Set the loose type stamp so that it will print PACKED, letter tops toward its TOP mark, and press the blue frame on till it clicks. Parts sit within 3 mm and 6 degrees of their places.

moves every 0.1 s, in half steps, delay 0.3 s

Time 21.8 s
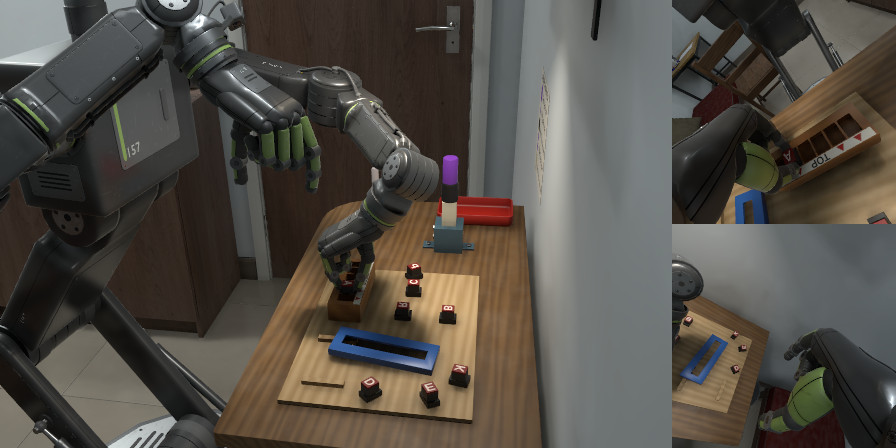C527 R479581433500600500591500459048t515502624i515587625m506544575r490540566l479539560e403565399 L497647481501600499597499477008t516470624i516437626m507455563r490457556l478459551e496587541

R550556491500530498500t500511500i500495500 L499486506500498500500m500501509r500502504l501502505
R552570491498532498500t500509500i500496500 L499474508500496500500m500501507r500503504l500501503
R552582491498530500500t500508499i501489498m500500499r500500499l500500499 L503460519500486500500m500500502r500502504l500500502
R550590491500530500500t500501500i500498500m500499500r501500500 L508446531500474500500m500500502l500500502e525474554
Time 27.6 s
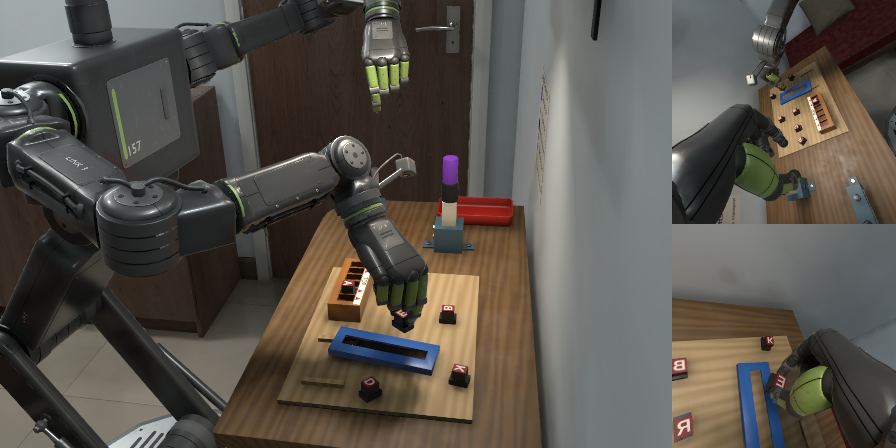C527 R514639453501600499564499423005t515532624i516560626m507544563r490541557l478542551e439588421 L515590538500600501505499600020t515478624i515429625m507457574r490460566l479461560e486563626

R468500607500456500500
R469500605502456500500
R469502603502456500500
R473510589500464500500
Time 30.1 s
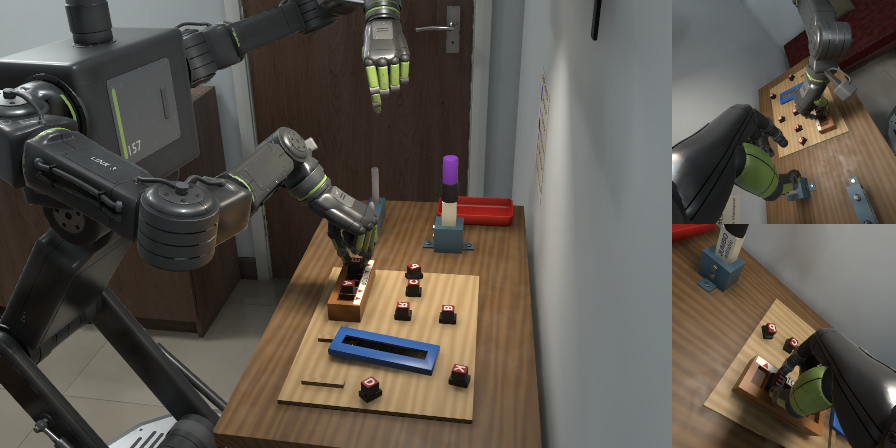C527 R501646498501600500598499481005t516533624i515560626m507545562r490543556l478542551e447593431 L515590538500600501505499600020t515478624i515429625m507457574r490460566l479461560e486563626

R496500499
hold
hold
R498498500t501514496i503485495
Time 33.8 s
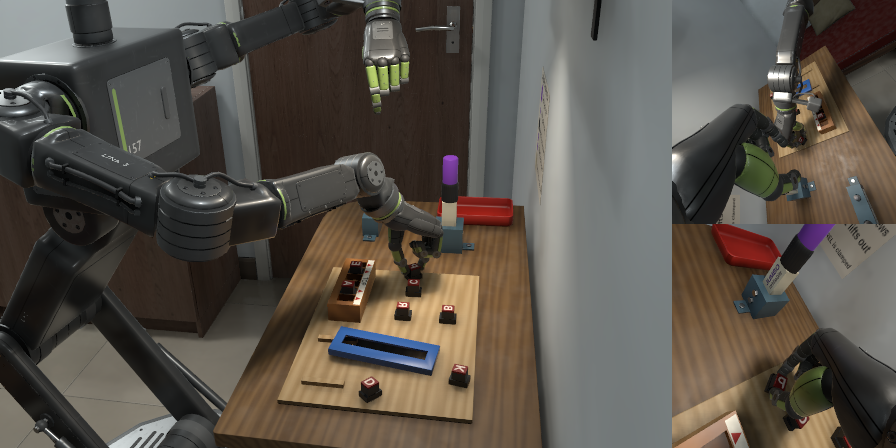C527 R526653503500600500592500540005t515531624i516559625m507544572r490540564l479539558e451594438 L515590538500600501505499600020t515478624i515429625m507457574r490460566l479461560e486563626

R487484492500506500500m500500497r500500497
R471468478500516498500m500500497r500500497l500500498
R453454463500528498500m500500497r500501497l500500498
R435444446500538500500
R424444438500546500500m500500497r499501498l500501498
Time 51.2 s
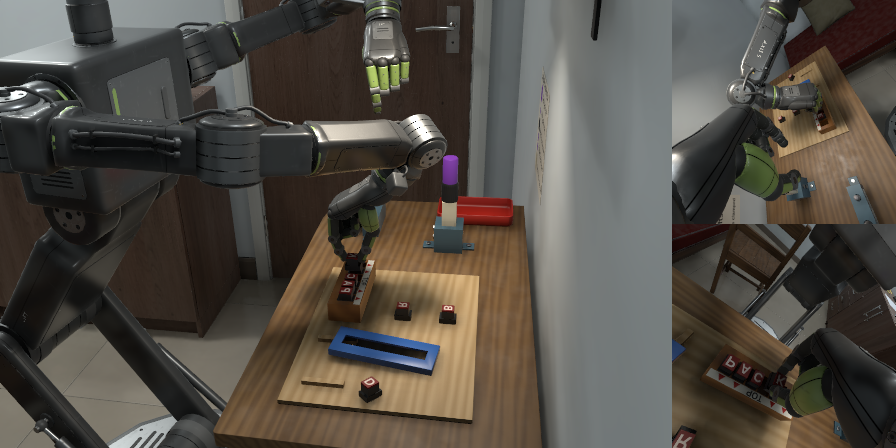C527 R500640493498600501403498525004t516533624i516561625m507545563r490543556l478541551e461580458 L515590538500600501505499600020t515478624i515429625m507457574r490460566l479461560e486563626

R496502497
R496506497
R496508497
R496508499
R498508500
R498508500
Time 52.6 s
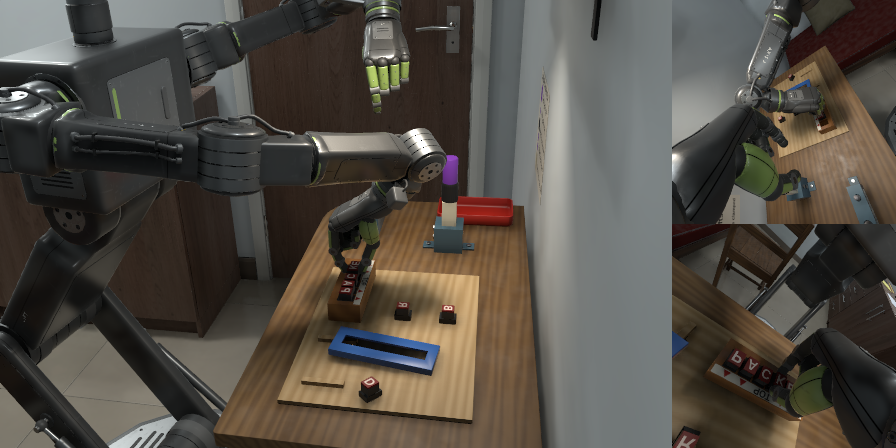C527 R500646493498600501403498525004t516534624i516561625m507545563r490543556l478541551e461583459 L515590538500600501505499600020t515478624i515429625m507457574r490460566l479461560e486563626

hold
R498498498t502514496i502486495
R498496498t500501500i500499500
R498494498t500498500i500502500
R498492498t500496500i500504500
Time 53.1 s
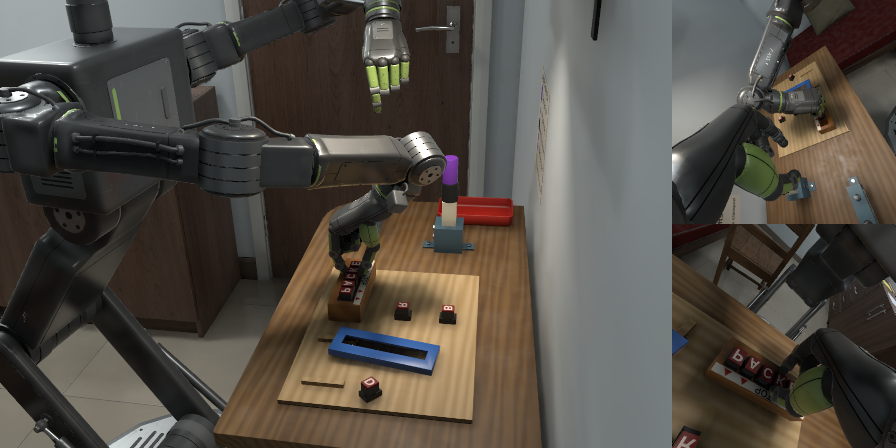C527 R500647493498600502403498525005t516533624i516561625m507545563r490543556l478541551e461584459 L515590538500600501505499600020t515478624i515429625m507457574r490460566l479461560e486563626

R498488500t500491500i500508500m500499503r500499502l500499502
R496480497t499491500i499509500m500499507r500498506l500499504
R496468483500494500500t499494500i499505500m500498507r500498506l500499503
R499460465500488500500i499501500m499500506r500497504l501499505
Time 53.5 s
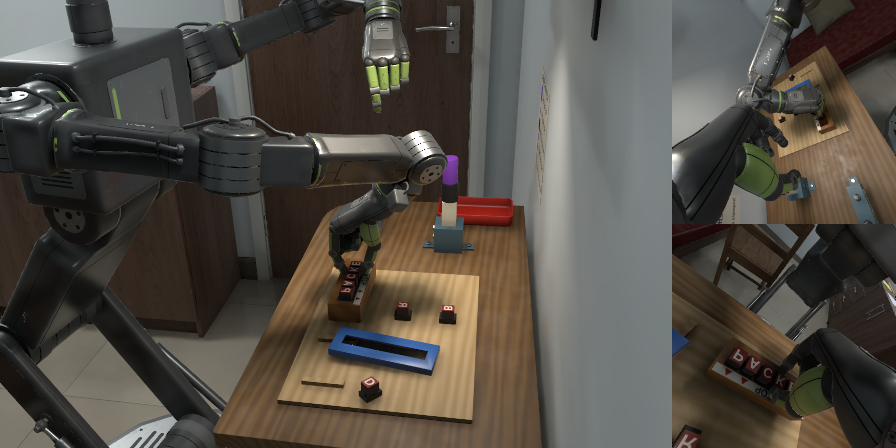C527 R500646493498600501403498525010t516530624i516565625m507545563r490543556l478541551e461583459 L515590538500600501505499600020t515478624i515429625m507457574r490460566l479461560e486563626

R499464435500476500500m499500504r500499505
R499476409500466500500r500501503l501499504
R500488387498458500500t500501500m500500502r500501503l500500502
R502496377498454498500e491474466 Le500500500
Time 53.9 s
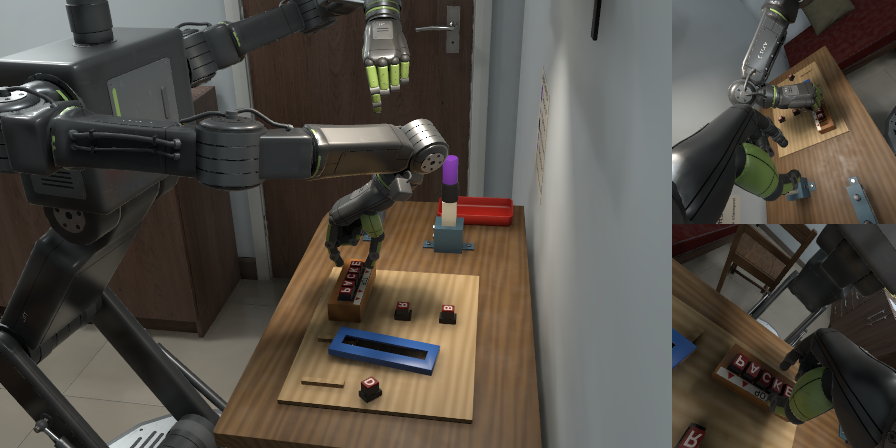C527 R500640488498600501402498518020t515522624i515571626m506543571r490539562l479540556e460579455 L515590538500600501505499600020t515478624i515429625m507457574r490460566l479461560e486563626

R502498375498452498500
R502498375498452498500m500500501
R502506375498452500500
R501514381498456500500
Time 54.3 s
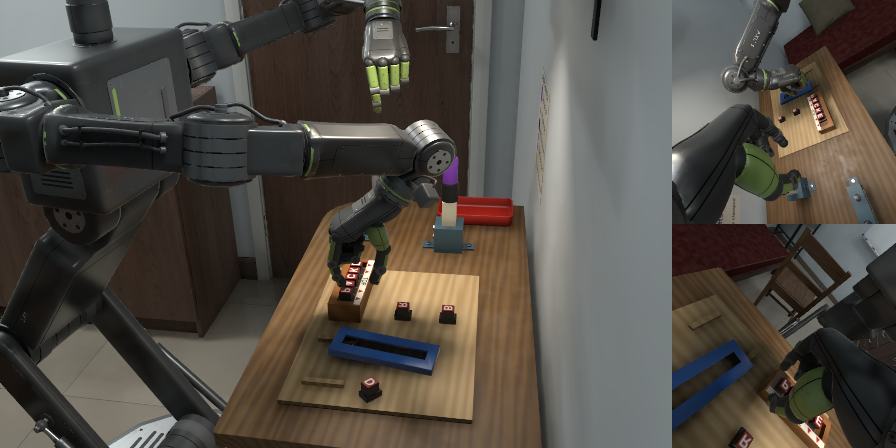C527 R501638463499600501401499487019t515523624i515571626m506543573r490540566l479539559e457573447 L515590538500600501505499600020t515478624i515429625m507457574r490460566l479461560e486562626

R501524395500460500500
R500530417500468498500
R500526447498480498500
R499516476498490498500
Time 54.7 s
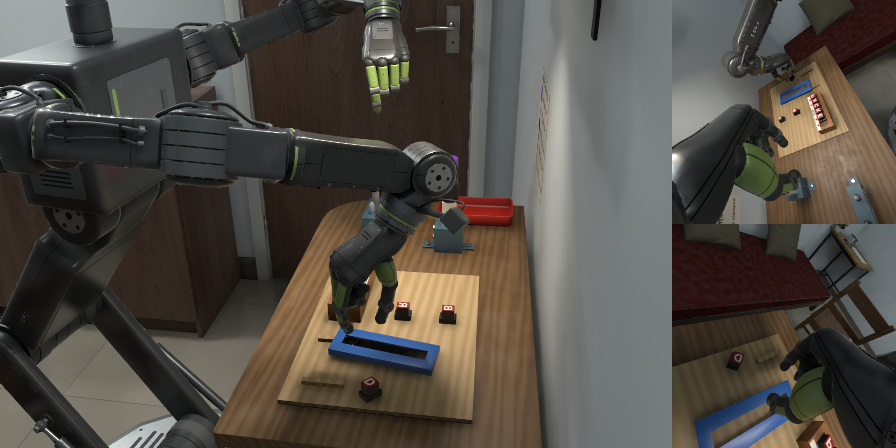C527 R502640437499600500411499455019t515523624i515571626m506543574r490540566l479539559e453573438 L515590538500600501505499600020t515478624i515429625m507457574r490460566l479461560e486563626

R499506492
hold
R496498499500500500500
hold
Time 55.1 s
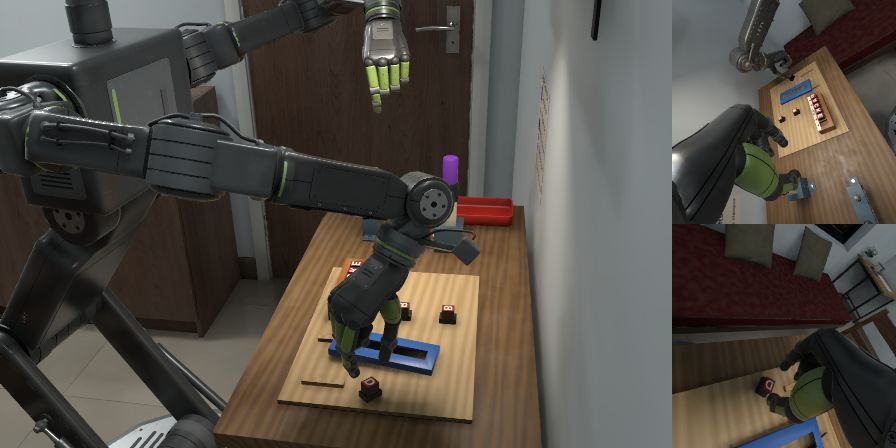C527 R503645428500600500418500443019t515523624i515571626m506543574r490540566l479539559e452574435 L515590538500600501505499600020t515478624i515429625m507457574r490460566l479461560e486563626

R496500499t500505500i500494500
R496512501
R496524501i500494500
R496530501t500504500i500494500
R496528499i500494500
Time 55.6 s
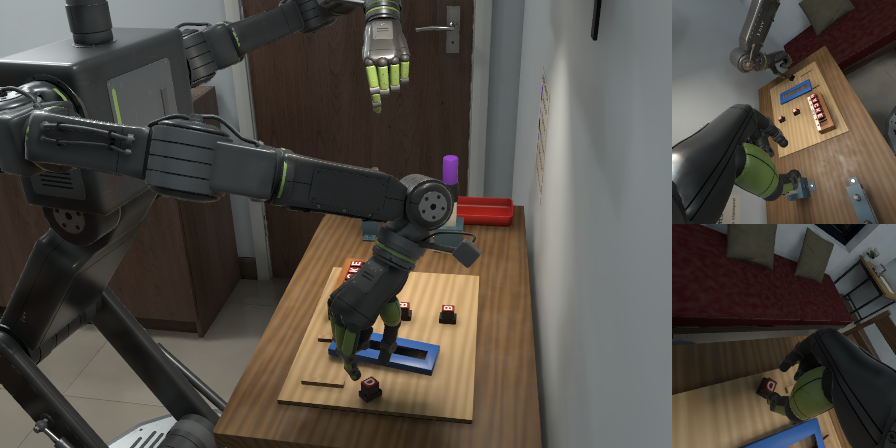C527 R502647428500600500418499443013t515527624i515567626m506543574r490540566l479539559e452575435 L515590538500600501505499600020t515478624i515429625m507457574r490460566l479461560e486563626

R496520499t500504500i501493500
R498510500t500501500i501493500
Rt501509497i502489496m500500499r500500499
Rt502520493i504480491m500500497r500500497l500500497
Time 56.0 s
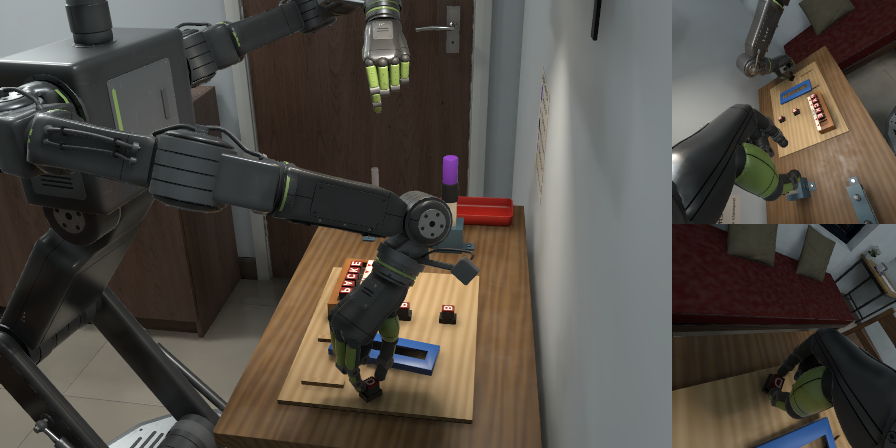C527 R502652428500600500418499443007t515530625i516561626m506543574r490540566l479539559e452578436 L515590538500600501505499600020t515478624i515429625m507457574r490460566l479461560e486563626

Rt503529488i505473486l501500497
Rt503528489m500500497r500500497
R496498497m500500497r500500497l501501498
Ri504474488m500500497l500500498
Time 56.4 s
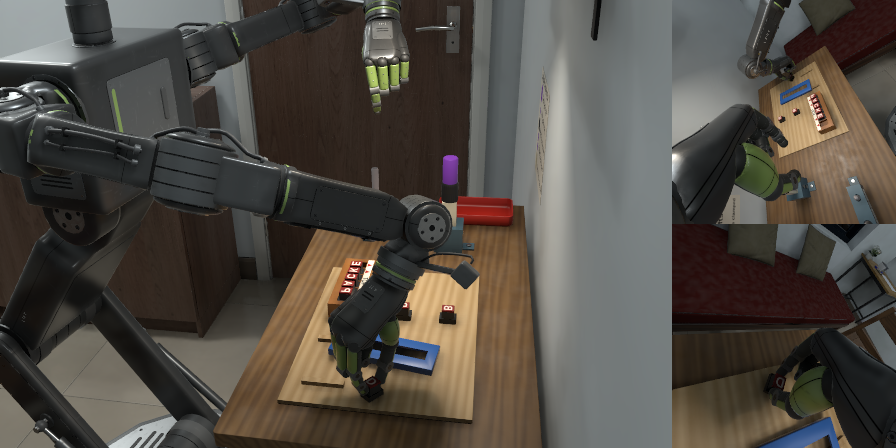C527 R502653428500600500418500443005t515531624i518559625m506543572r490540563l479539557e453579437 L515590538500600501505499600020t515478624i515429625m507457574r490460566l479461560e486563626

Rm500500497r500500497l500500498
Rt505528489m500500497r500500497l500500498
R498496502500498500500
R497490506500494500500m500500497r500501498l500501498
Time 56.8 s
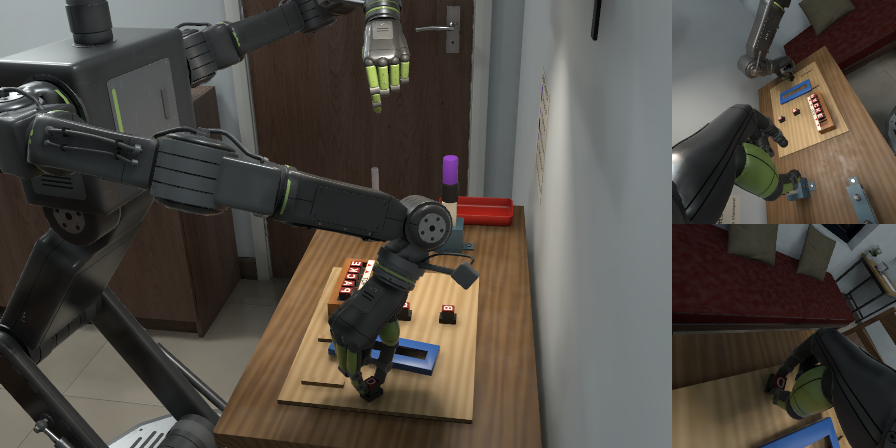C527 R502653428500600500418500443005t514531624i517559625m506544568r490540560l479540555e453579436 L515590538500600501505499600020t515478624i515429625m507457574r490460566l479461560e486563626

R499476520500482500500
R498458540500466500500
R497444562500448500500m500501498r499501499l500501499
R496436580500432500500
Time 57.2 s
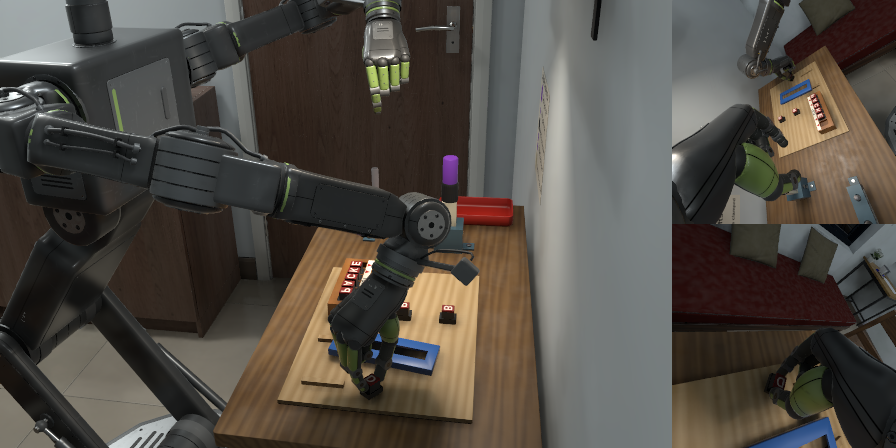C527 R503651430500600500421499438005t515531624i517559625m506544565r490541558l479541552e452576436 L515590538500600501505499600020t515478624i515429625m507457574r490460566l479461560e486563626

R497444589500422500500e499436510
R497458592500420500500t505527489r500501499
R498476595500418502500
R498488595500418502500
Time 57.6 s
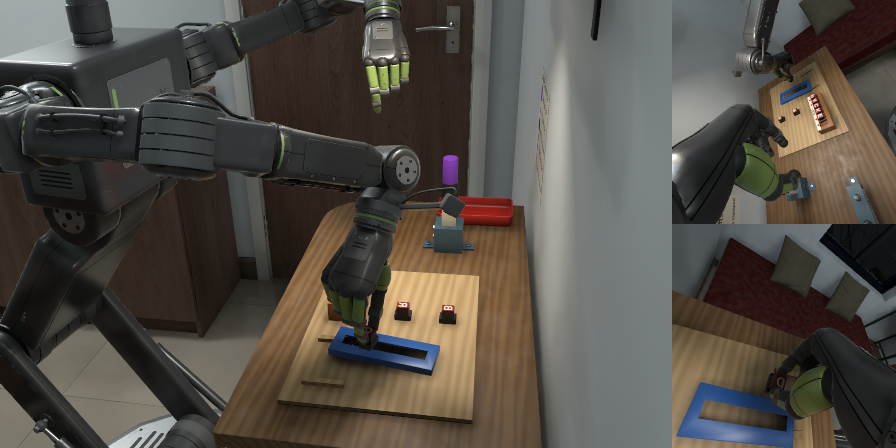C527 R503639446500600499458499409005t515531624i517559625m506545563r490542557l478542551e451563435 L515590538500600501505499600020t515478624i515429625m507457574r490460566l479461560e486563626

R499496593500418500500
R496498594500418500500
R497498592500420500500
R497498592500418500500
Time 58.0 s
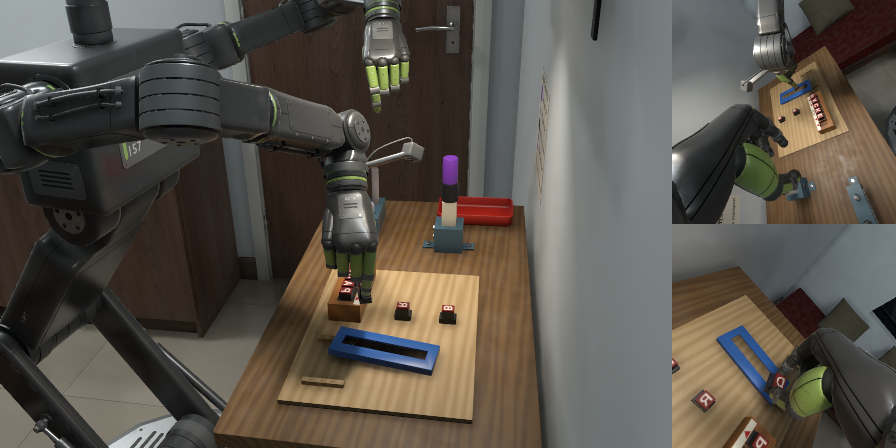C527 R503636466500600499519499402005t516531624i517559625m506545563r490542556l478542551e452556439 L515590538500600501505499600020t515478624i515429625m507457574r490460566l479461560e486563626

R497498592500418498500
R499500591502420498500
R498506583502428500500
R498514568500440500500
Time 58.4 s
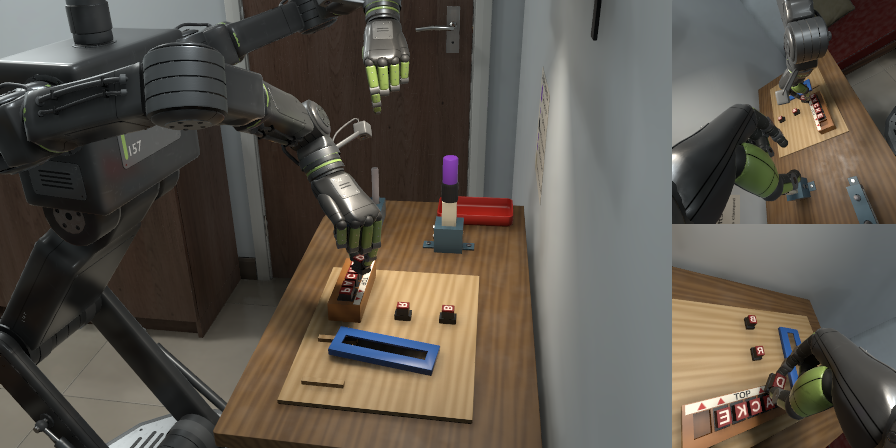C527 R502636486501600498572498430005t516531624i517559625m506545563r490542556l478542551e453554443 L515590538500600501505499600020t515478624i515429625m507457574r490460566l479461560e486563626

R497516548500456498500
R498512528502474498500
R499508510502490500500
R498506502500498500500
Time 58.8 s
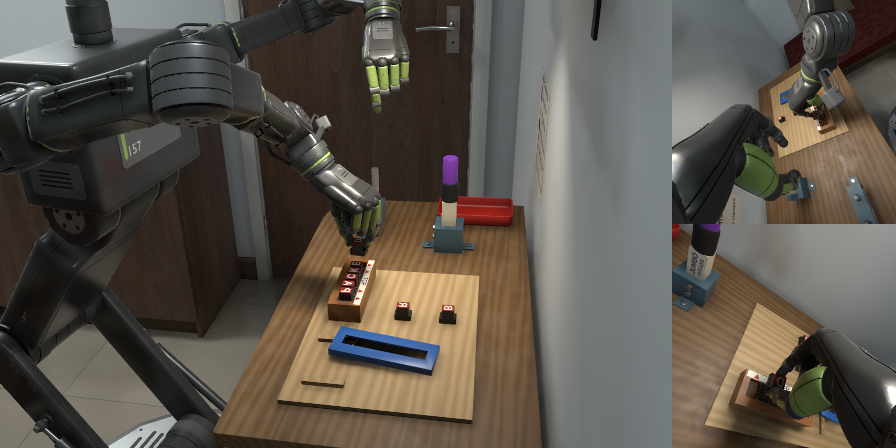C527 R503639502501600498595498469005t516531624i517559625m506545563r490542556l478542551e454555445 L515590538500600501505499600020t515478624i515429625m507457574r490460566l479461560e486563626

R498504498t505527489r500501499
hold
hold
hold
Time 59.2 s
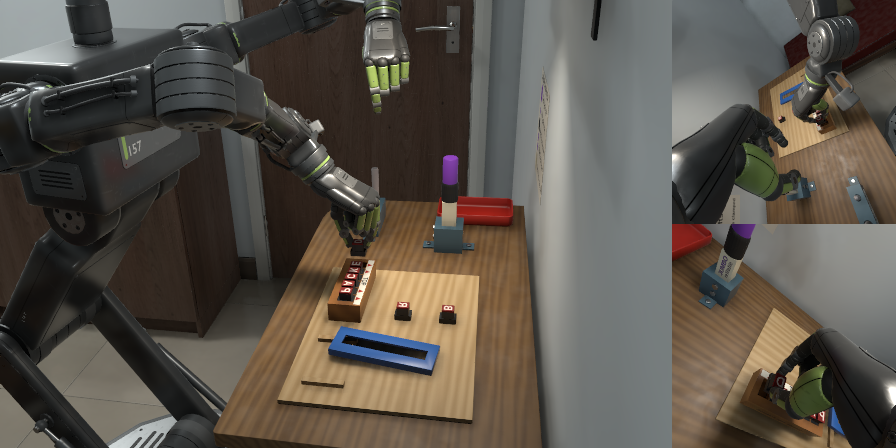C527 R503640503501600499597498474005t516531624i517559625m506545563r490542556l478542551e455556446 L515590538500600501505499600020t515478624i515429625m507457574r490460566l479461560e486563626

R496500497
R495502495502498500500
R495504493502496500500e498518486
R497506495e500526486
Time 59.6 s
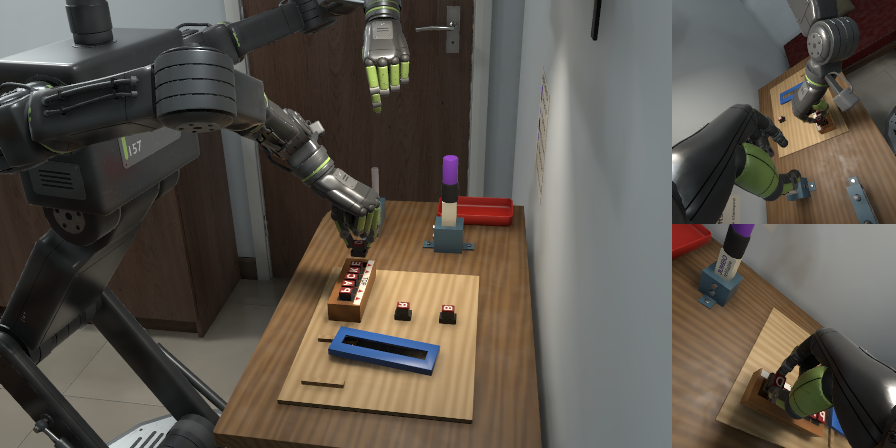C527 R503641503501600499596498474005t517531624i517559625m506545563r490543556l478542551e455556446 L515590538500600501505499600020t515478624i515429625m507457574r490460566l479461560e486563626

R496508497e501524490
R498508500
R498508502
R498508500
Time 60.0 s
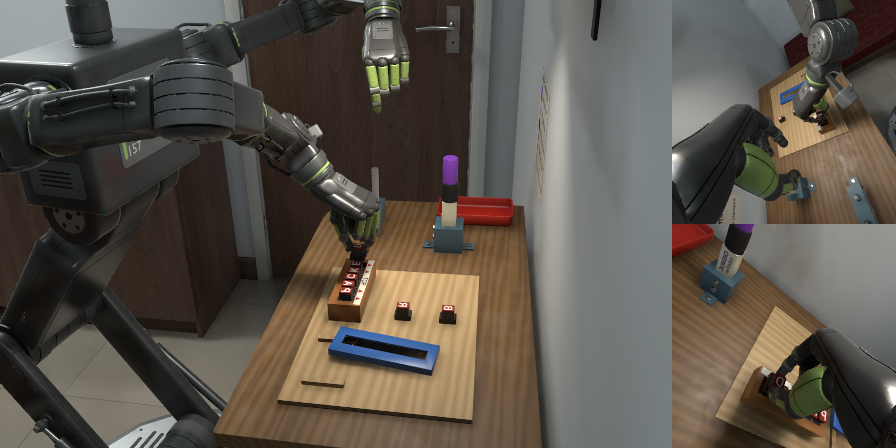C527 R502642502501600500597499475005t517531624i517559625m506545563r490543556l478542551e454560443 L515590538500600501505499600020t515478624i515429625m507457574r490460566l479461560e486563626

R498508500
R498508498
R496508499
R496508499
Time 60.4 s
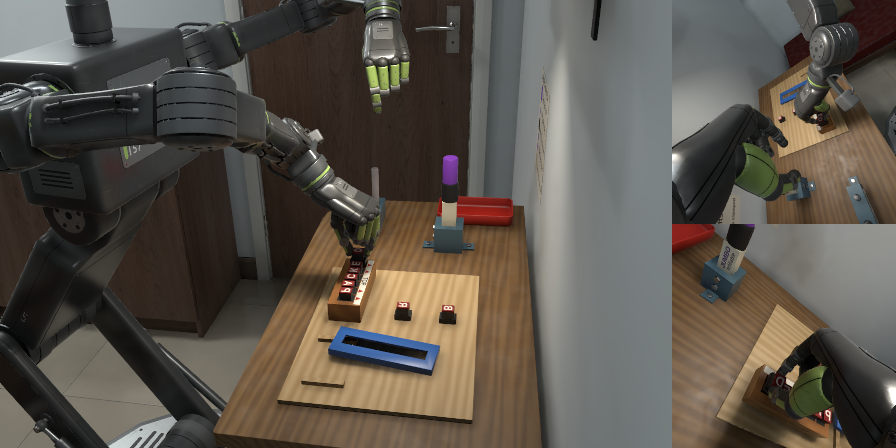C527 R502645503501600500597499475005t517531624i517559625m506545563r490543556l478542551e455562443 L515590538500600501505499600020t515478624i515429625m507457574r490460566l479461560e486562626

R498508500
R498508498
hold
hold
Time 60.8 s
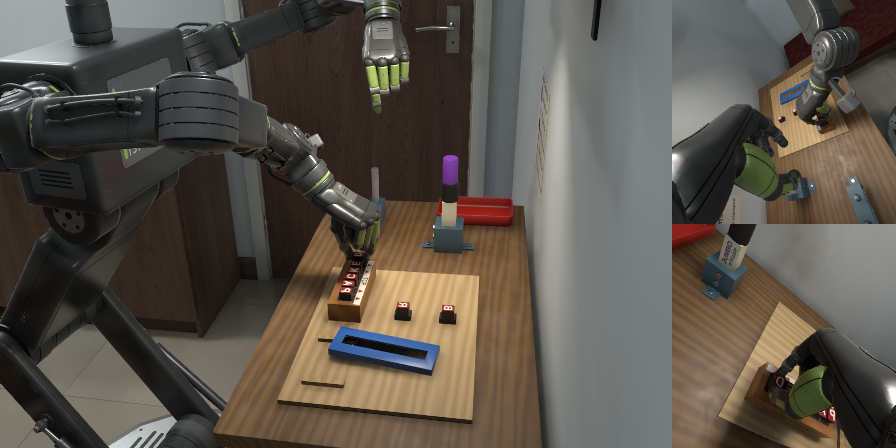C527 R502647503501600500597499475005t517531624i517559625m506545563r490543556l478542551e455563443 L515590538500600501505499600020t515478624i515429625m507457574r490460566l479461560e486562626

hold
Rt502514496i502486495
R498496500t500499500i500499500
R498494500t500498500i500502500
R498492500t500496500i499504500
R497488495500504500500t500491500i500512500m500500502r500499502l500499501
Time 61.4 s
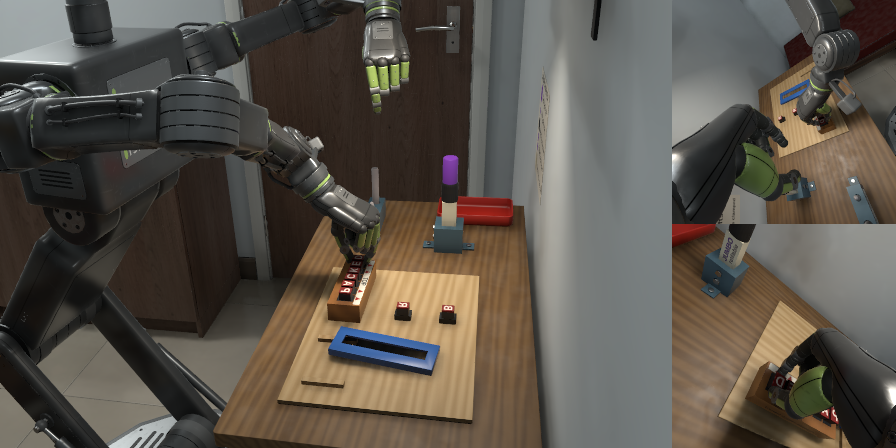C527 R502647502501600500597499475007t517530624i517560626m506545563r490543556l478542551e455564443 L515590538500600501505499600020t515478624i515429625m507457574r490460566l479461560e486562626

R498482488500510500500t499480500i499522499m500497504r500497503l500500503
R502474470500526500500t498485500i499517499m500499507r500498506l500499503
R505470450500544500500t499492500m500499507r500499504l501498506
R506478430498562500500t499499500m500501506
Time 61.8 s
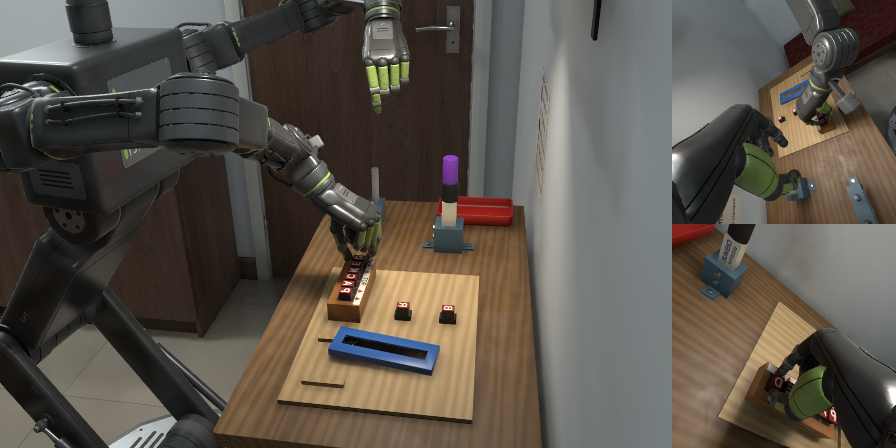C527 R502646502501600500596499473018t517523624i516568626m506544564r490542557l478541552e455562443 L515590538500600501505499600020t515478624i515429625m507457574r490460566l479461560e486562626

R508490416498574502500m500501504r500500502l500500503
R509498410500582502500r500500502l500500502
R509498408500584502500r500500502
R509498408497584504500r500500502
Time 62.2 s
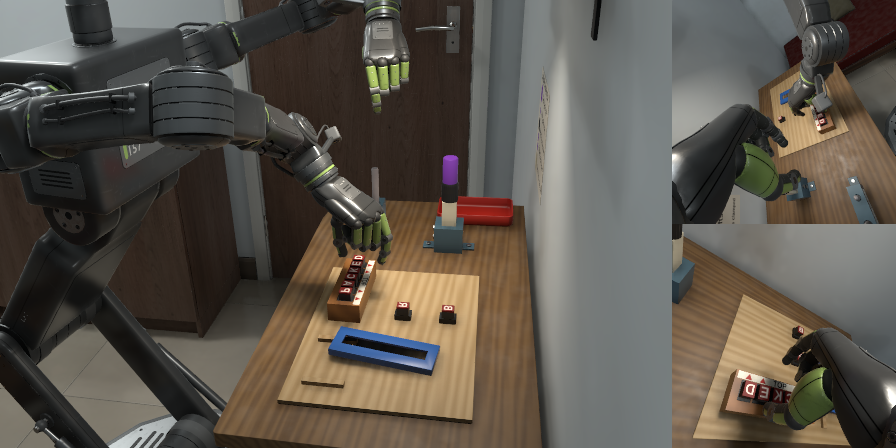C527 R504641488500600498576499435036t515512624i515582625m506543573r490540562l479539558e454561441 L515590538500600501505499600020t515478624i515429625m507457574r490460566l479461560e486562626

R509498408499582504500r500500502
R507506410499580504500r500500502
R507512412500578502500
R507522424500568502500
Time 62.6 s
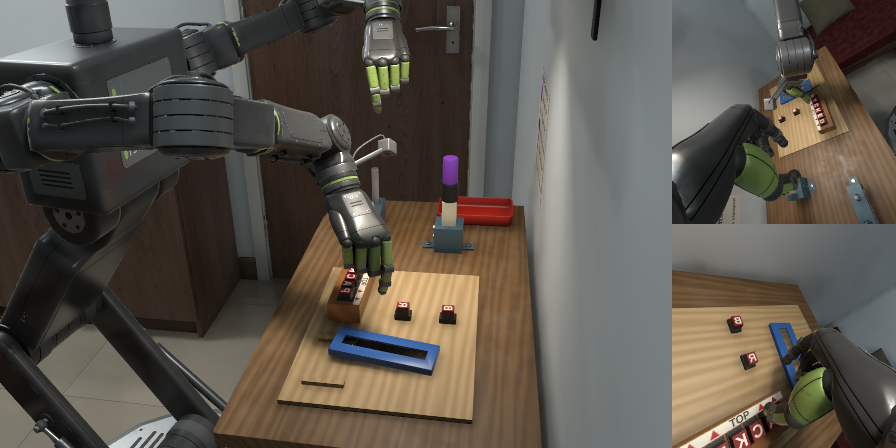C527 R506641470497600499530499405036t515512624i515582625m506544574r490540564l478539559e454565440 L515590538500600501505499600020t515478624i515429625m507457574r490460566l479461560e486562626

R505528438500554502500
R501524462500534500500
R501514482498516500500
R499504492498506500500
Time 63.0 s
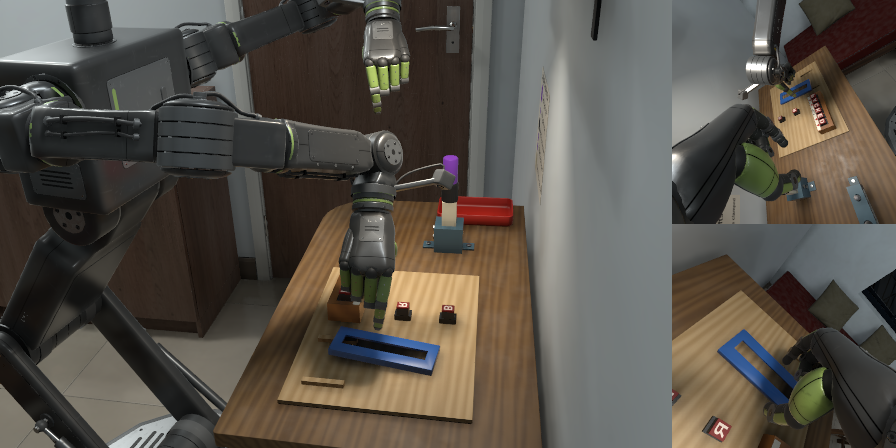C527 R508645453495600501477500403036t515512624i515582625m506544574r490540566l478539559e455572441 L515590538500600501505499600020t515478624i515429625m507457574r490460566l479461560e486562626

hold
hold
hold
Rt500499500i500501501m500500501
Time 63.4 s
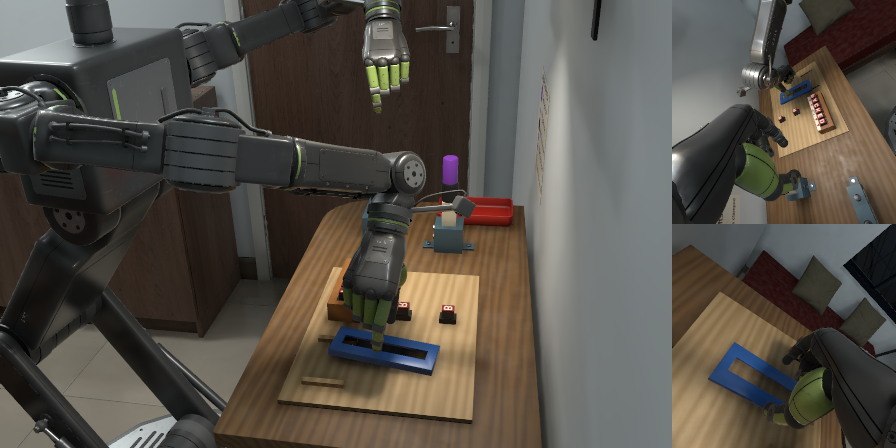C527 R509648449495600501465499406036t515512624i515582625m506544574r490540566l478539559e455574441 L515590538500600501505499600020t515478624i515429625m507457574r490460566l479461560e486563626

Rt500494501i502507502m499501512
Rt500486501i505515501m498513534
Rt500480499i506516499m499543547
Rt500483498i506515498m501557536
Rm502540515
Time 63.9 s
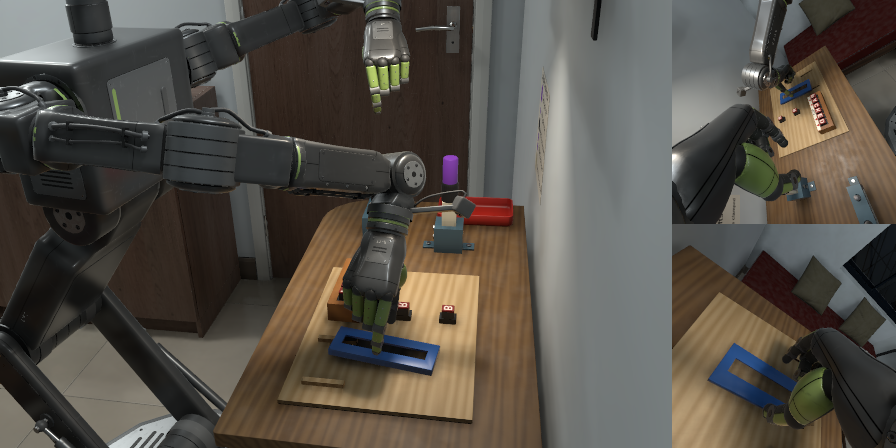C527 R509648449495600501465499406048t515505625i517590627m505545590r490540566l478539559e455574441 L515590538500600501505499600020t515478624i515429625m507457574r490460566l479461560e486562626

Ri502505499m502524501
hold
hold
R498500502t500504501i500495501m500495500
